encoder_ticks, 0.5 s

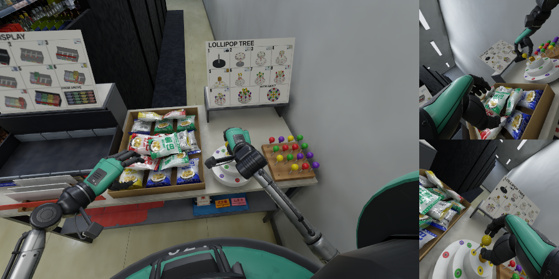R joints -13 16 -18 119 -23 -51 38, 449 -170 160, 38 -5 -92, 92 -8 39, 32, tips 15 24 124, 24 70 125, 6 70 125, -10 41 60, -22 41 54. L joints -26 23 4 121 75 -39 -58, 387 161 187, 43 -36 -82, -62 54 -57, 64, tips 15 -7 124, 21 -86 125, 4 -86 125, -12 -87 121, -27 -89 109. Torso joints 427. Base. Camera 77 -16 675, 62 -13 -77, -21 -98 0
1905,2234,1840,3403,1787,1470,2485,32,15,24,124,24,70,125,6,70,125,-10,41,60,-22,41,54,1756,2306,2093,3424,2906,1605,1388,64,15,-7,124,21,-86,125,4,-86,125,-12,-87,121,-27,-89,109,427,0,0,2048

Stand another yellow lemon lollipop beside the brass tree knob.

1851,2262,1900,3423,1787,1514,2510,34,15,22,124,24,71,125,6,71,125,-10,41,66,-21,39,59,1755,2306,2093,3425,2905,1605,1389,63,16,-8,124,21,-87,125,3,-86,125,-12,-87,121,-27,-89,109,427,0,0,2048
